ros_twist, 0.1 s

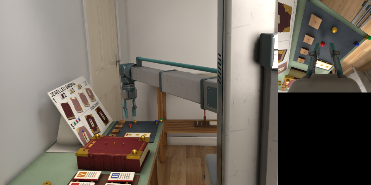R 824 540 73, 0 0 -100, 47 -88 0, 28. Camera -597 282 510, 97 14 -22, 13 -99 -5

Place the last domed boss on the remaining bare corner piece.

twist: {linear: {x: 0.078, y: -0.024, z: -0.052}, angular: {x: 0.00, y: 0.00, z: 0.00}}
gripper: {position: 0.028}
